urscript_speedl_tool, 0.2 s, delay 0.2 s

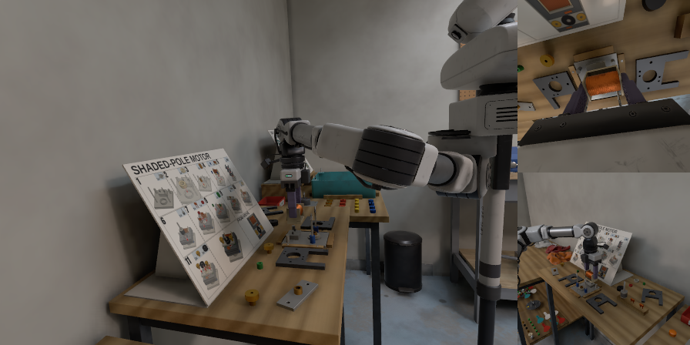R 87 221 807, 0 100 0, 31 0 95, 57. Base. Camera 304, -1 13 99, 100 7 0

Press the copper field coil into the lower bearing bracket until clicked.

speedl(in_tool([0.001, -0.001, 0.002, 0.00, 0.00, 0.00]), a=5)
rq_move(144)
set_base([0.000, 0.000, 0.00])
